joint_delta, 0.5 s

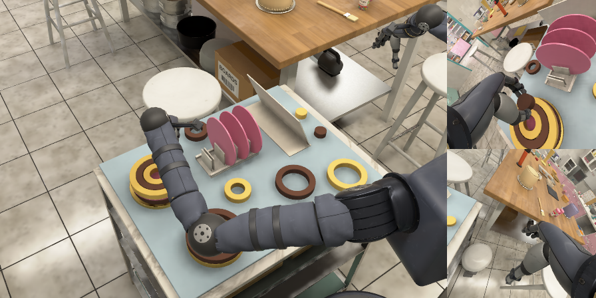R joints 85 43 -70 87 -119 79 -138, 660 -230 262, 0 0 -100, 100 0 0, 96, tips 15 -12 123, 21 106 124, 4 106 125, -13 107 122, -28 104 102. L joints 39 64 -17 76 79 -75 -25, 568 515 174, 0 -1 -100, -94 34 0, 34, tips 15 -21 124, 24 -70 125, 7 -69 125, -10 -41 60, -21 -40 55. Torso joints 684. Base. Camera -323 652 1128, 64 -21 -74, -31 -95 0

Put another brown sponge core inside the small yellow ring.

R500501500501500500500500t500500500 L476479513355530537331485t500496500i500502500m500502499r500500500l500500500 B500500500
